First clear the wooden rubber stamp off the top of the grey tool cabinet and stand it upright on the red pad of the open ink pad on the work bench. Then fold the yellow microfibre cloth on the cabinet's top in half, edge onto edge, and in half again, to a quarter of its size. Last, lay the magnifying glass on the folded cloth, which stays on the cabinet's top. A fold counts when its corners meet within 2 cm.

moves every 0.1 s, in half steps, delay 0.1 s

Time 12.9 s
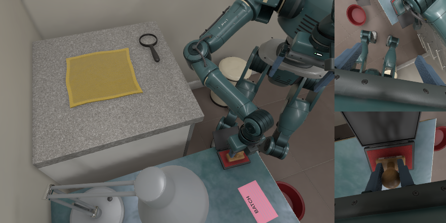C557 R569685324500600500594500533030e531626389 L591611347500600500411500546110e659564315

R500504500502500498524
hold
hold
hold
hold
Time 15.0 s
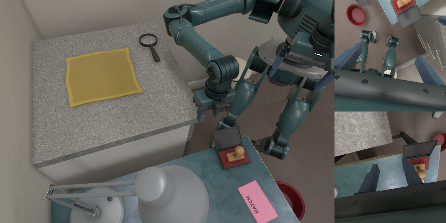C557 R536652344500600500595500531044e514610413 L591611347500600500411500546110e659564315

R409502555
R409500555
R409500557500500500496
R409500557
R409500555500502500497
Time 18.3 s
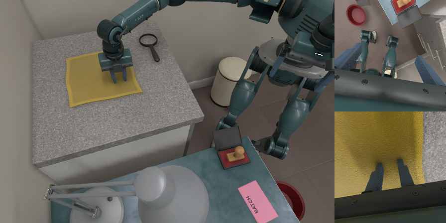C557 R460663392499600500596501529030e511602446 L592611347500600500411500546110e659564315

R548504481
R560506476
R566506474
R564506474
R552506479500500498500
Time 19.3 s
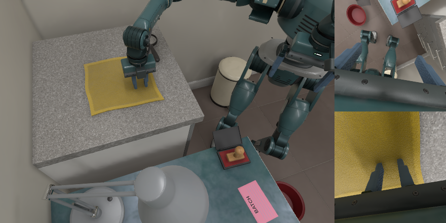C557 R481660383500600500596500529030e512600451 L591612347500600500411500546110e659564315

R559466482497500512500
R564480480497500512500
R553490483497500510500
R535496491499500506500
R518498496
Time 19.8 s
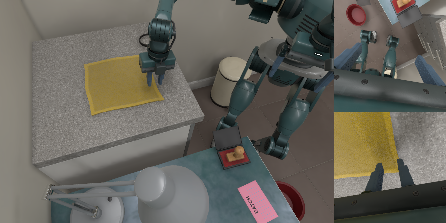C557 R495652379489599497595511529030e513598455 L591611347500600500411500546110e659564315

R506500497500500500500
hold
R500500500
R500504500
R498520500
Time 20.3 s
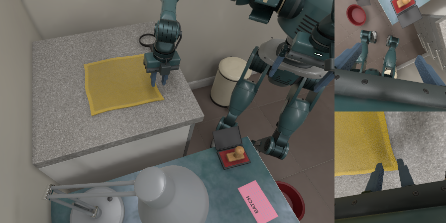C557 R498652378488599497595512528030e513598454 L591611347500600500411500546110e659564315

R496536498
R494542499
R496542500
R498536500
R498526498
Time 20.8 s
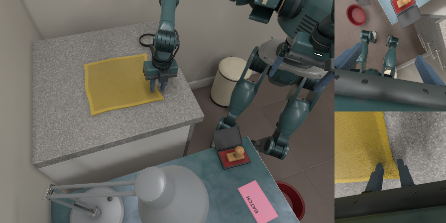C557 R497662378489599497595512528030e513599454 L591611347500600500411500546110e659564315

R500514500
hold
hold
R496508498498500500493
R494508499498500502486
R488506497
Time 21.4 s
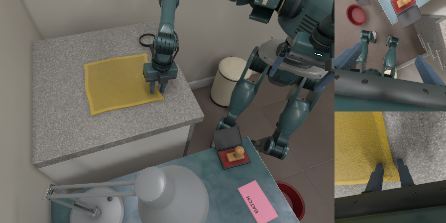C557 R497663378489599497595512529028e513600454 L591611347500600500411500546110e659564315

R485506495498500504490
R485504495
R492504497498500504495
hold
R496504500
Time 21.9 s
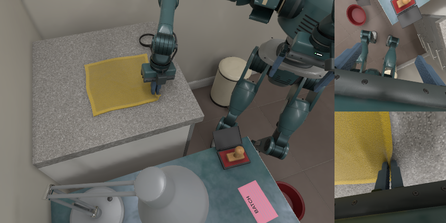C557 R494663377486599495595515528004e513600453 L591611347500600500411500546110e659564315

hold
hold
hold
R496486500
R490466497
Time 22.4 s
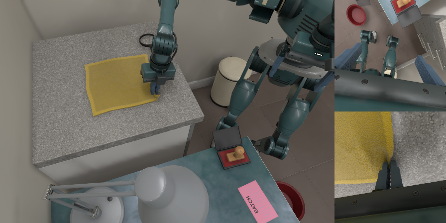C557 R494663377485599495595516528004e513600453 L591611347500600500411500546110e659564315

R473448491500500502500
R458442486
R446446481498500504500
R436456478498500504500
R427468477499500506500
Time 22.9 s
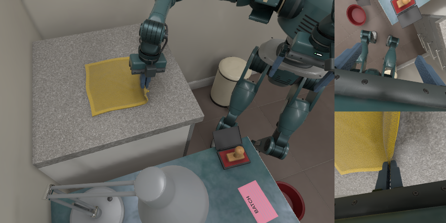C557 R483650373483598495594518528004e512600450 L591611347500600500411500546110e659564315

R425480475499500508500e492500457
R423492473497500508500
R421498473497500508500
R427510475499500508500
R433520476499500506500
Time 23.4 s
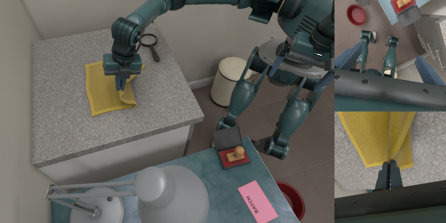C557 R463646367478597493593523528004e510601438 L591611347500600500411500546110e659564315

R438530480499500506500
R442534481
R454530484498500504500
R467522487
R481512494
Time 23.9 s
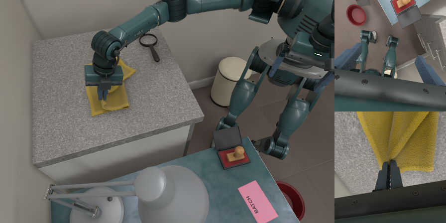C557 R448653362475596493592526528004e510604424 L591611347500600500411500546110e659564315

hold
R500502500
hold
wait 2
R500500500500502502520
hold
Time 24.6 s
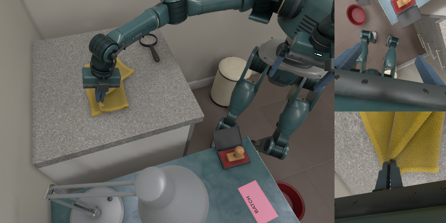C557 R447654361474596492592527528004e511604421 L591611347500600500411500546110e659564315

R500500500500500500500
hold
hold
hold
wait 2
R494482499498500504503
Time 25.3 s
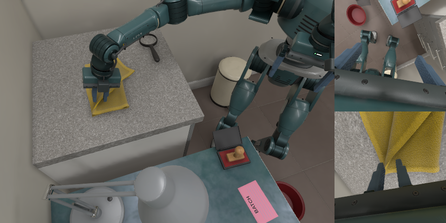C557 R447654361474596493592527527024e511604422 L591611347500600500411500546110e659564315

R488464499497500506506
R486448505497506508500
R494446517497514510500
R512468541496532502500
R532494565495552492500
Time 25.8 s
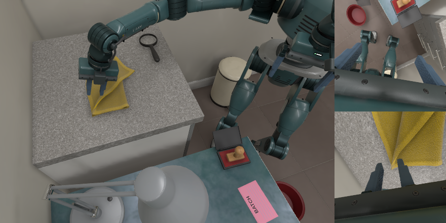C557 R444645362467594492591534522030e510601424 L591611347500600500411500546110e659564315

R543512576495560488500
R548516580497562486500
R550518582497562486500
R550518582495562486500
R550518582495562486500
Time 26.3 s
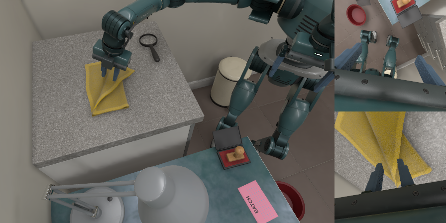C557 R456646382474597504592526471030e510600443 L591611347500600500411500546110e659564315

R552516579497560486500
R549516574497558486500
R545516568497552486500
R533512553497540490500
R521506534497528494500
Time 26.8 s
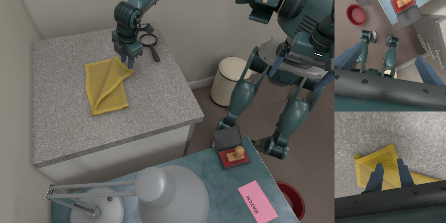C557 R469650403489599510565515426030e515595461 L591611347500600500411500546110e659564315

R511504515500514496500
hold
hold
hold
R495508494500488500500
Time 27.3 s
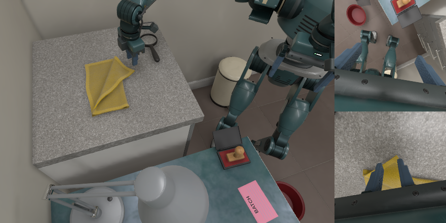C557 R472652407493599510556512418030e517593464 L591611347500600500411500546110e659564315

R493520489500476500500
R490532483500464500500
R488536481500458500500
R488532483500464500500
R493528489500474500500
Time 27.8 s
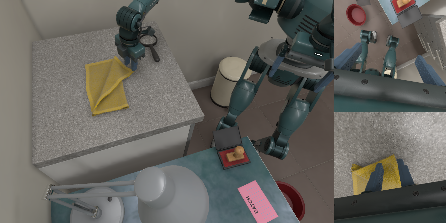C557 R470657404491599508574512434030e516594462 L591611347500600500411500546110e659564315

R495524494
R498520498
R500512500
hold
hold
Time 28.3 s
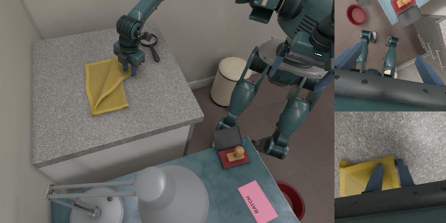C557 R469663403490599507581512443030e515596460 L591611347500600500411500546110e659564315

R498506502500500502493
R494508505500500502485
R491508507502500502500
R487506509502500502490
R489504507502500504493
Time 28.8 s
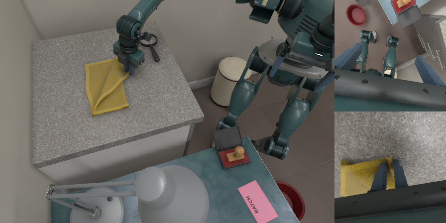C557 R468663403489599508581513443011e515596460 L591611347500600500411500546110e659564315

R493504507502500504495
R496504504
R496504504502500502500
hold
hold
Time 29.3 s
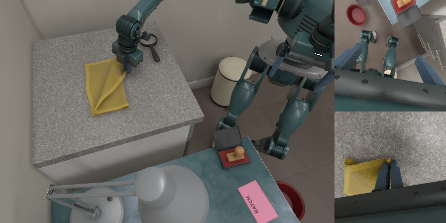C557 R466663404487599509581516444005e515596461 L591611347500600500411500546110e659564315

R500504500500500500490
hold
hold
R498488502
R494470503
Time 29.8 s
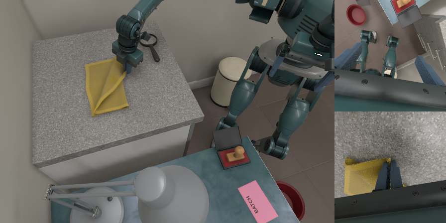C557 R466663404487599509581516444004e515596461 L591611347500600500411500546110e659564315

R480450504500490500500
R468440505502480502500
R456446506502472504500
R446458507503464506500
R438472508503452508500
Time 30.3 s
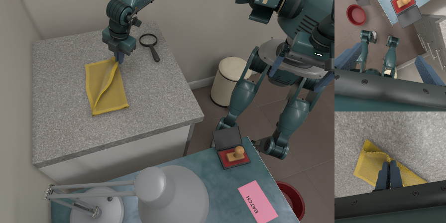C557 R458650405484598508589518458004e515595460 L591611347500600500411500546110e659564315

R435484510503442510500
R433500510501442510500
R433514508501444510500
R436524508501450508500
R442530508501458506500
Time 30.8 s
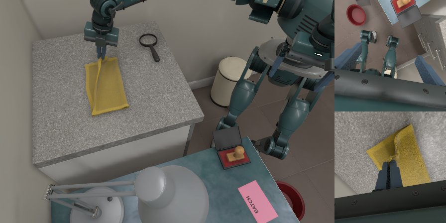C557 R440649408475597498597525506004e513597456 L591611347500600500411500546110e659564315

R454528506499468506500
R468522505498476504500
R484512504500486504500
R496504500
hold
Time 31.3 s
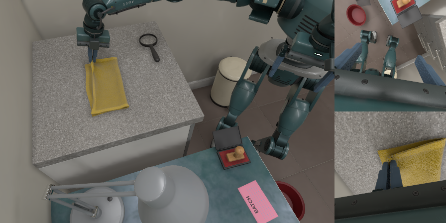C557 R431654409473596492592528527004e512600450 L591611347500600500411500546110e659564315

hold
hold
R500500500500500500520
hold
hold
hold
